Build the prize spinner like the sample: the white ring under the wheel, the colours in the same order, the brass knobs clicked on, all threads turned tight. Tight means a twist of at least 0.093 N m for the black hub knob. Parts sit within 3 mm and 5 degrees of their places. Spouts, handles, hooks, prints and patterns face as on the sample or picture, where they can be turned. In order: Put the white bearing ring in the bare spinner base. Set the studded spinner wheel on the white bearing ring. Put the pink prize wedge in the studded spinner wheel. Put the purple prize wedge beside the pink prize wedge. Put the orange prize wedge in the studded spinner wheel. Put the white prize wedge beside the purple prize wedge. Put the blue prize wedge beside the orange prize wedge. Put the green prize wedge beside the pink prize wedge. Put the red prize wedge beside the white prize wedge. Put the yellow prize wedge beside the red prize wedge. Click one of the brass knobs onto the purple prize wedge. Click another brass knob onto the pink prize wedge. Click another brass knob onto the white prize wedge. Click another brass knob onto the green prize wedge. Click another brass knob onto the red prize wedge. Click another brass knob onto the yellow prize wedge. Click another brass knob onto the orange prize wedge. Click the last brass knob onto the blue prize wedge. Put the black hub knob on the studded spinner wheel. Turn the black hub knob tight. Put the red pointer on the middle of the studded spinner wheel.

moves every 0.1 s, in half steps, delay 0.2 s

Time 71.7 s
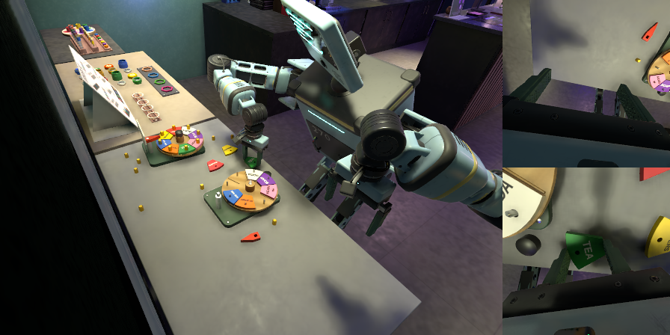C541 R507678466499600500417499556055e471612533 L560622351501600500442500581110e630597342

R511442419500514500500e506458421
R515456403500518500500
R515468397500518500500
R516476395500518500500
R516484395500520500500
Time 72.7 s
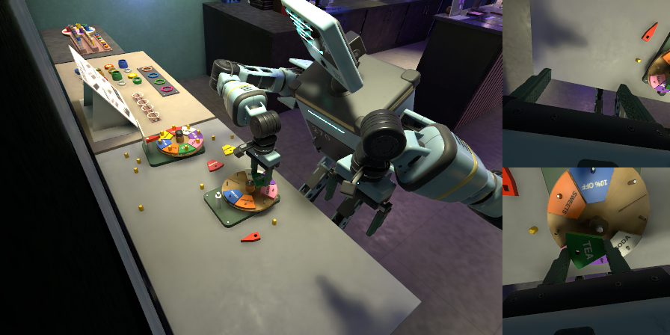C541 R515663416500600501439499579055e482602486 L560622351501600500442500581110e630597342

R501530481500502500500
R499520497
hold
hold
R500500500
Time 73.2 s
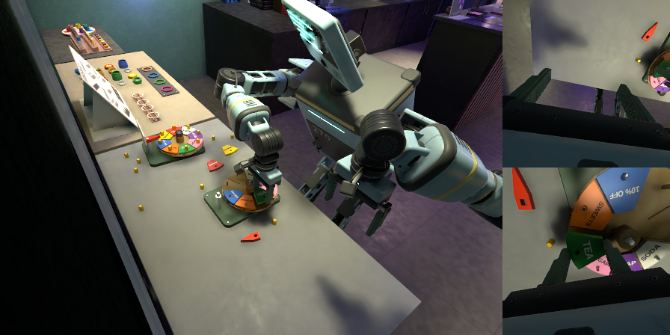C541 R516669410500600500442500581055e485605480 L560622351501600500442500581110e630597342

hold
R500506500
R499510502
R499512502
R500514500
R500516500
R500518500
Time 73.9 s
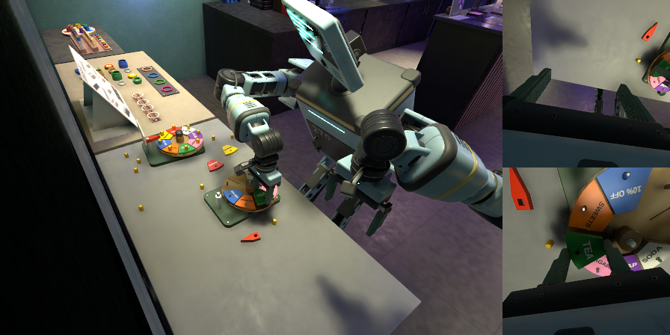C541 R516671410500600500442500581055e484607480 L560622351501600500442500581110e630597342

R500516500
R500514500
R500508500
hold
hold
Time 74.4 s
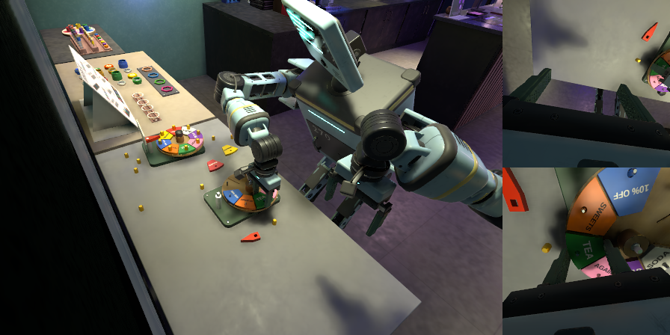C541 R516675410500600500442500581055e484609479 L560622351501600500442500581110e630597342

R500500500500500500510
R500500500500500500509
hold
hold
R500496500
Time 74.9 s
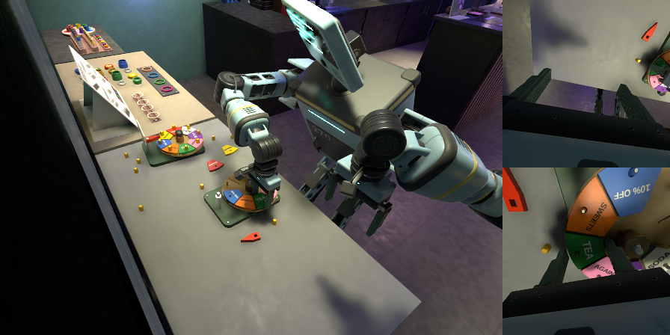C541 R516675410500600500442500581064e484609479 L560622351501600500442500581110e630597342

R500484500
R497462503
R493440508
R478438524500500500503
R454462553500498500500
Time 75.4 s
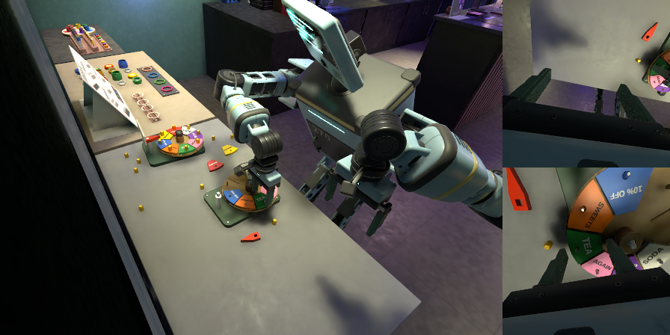C541 R515667410500600500442500581064e484605481 L560622351501600501442500581110e630597342

R436484574500496500500
R429498580500496500500e461494594
R429504582500496500500
R429510582500494500500
R429516580
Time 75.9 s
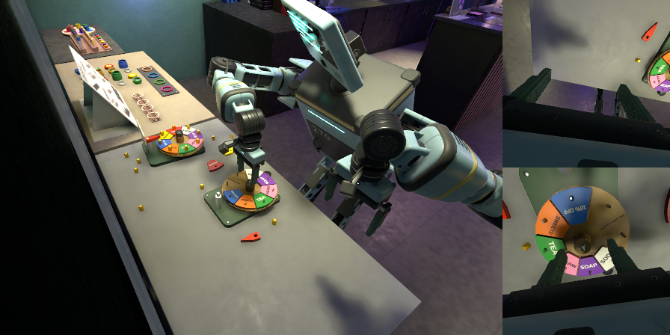C541 R499662429499600499439500579067e475602502 L560623351501600501442500581110e630597342

R430524578500496500500
R433530577500496500500
R435534576502496501500e494518583
R437538572502496501500
R441538566500496500500
